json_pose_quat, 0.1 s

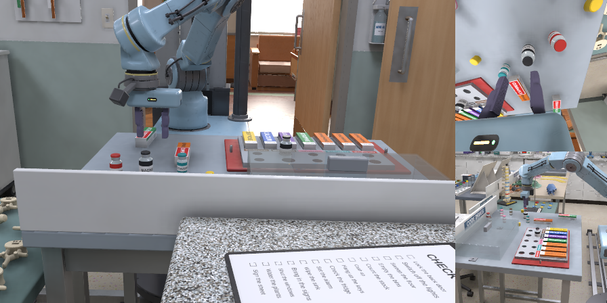R 636 -30 958, 0 0 -100, -4 -100 0, 39. Base. Camera 1495 142 1189, -95 0 -30, -1 100 3
{"arm": {"position": [0.636, -0.030, 0.958], "rotation": [0.001, -1.000, 0.022, -0.001], "gripper": 0.039}, "base": [0.000, 0.000, 0.000]}

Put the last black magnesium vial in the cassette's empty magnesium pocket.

{"arm": {"position": [0.641, -0.042, 0.945]}}
